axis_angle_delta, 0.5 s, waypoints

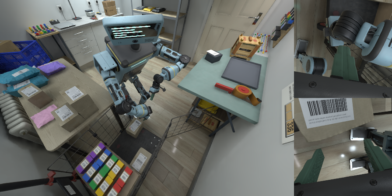R 317 -142 417, -37 -21 -90, -88 -21 42, 72. L 368 -30 711, 10 -48 -87, 11 -87 49, 0. Base. Camera 806 -484 1490, -47 43 -77, 68 73 -2

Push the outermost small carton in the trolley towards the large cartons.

right position: 2.1 -4.4 -3.5; rotation: -0.08 -0.10 -0.99 7.2
left position: 0.3 -0.3 1.2; rotation: 0.90 0.42 0.08 0.1; gripper: 0.0
base: 0.0 0.0 0.0
